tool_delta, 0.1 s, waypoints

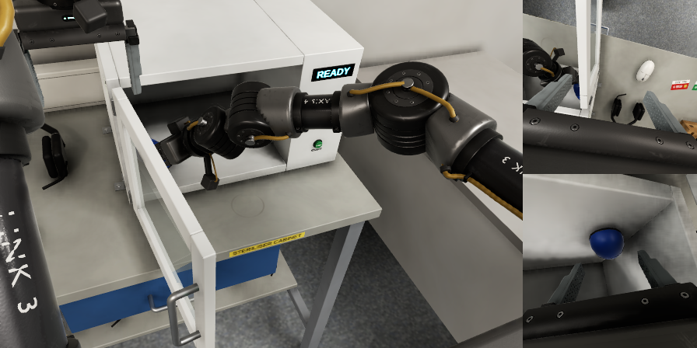R -156 580 683, -60 62 51, -65 0 -76, 82. L -202 319 482, 0 100 0, -93 0 -37, 110. Camera 1450, 5 68 73, 100 -8 0

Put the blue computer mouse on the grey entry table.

R499499512500501500500 L500500500
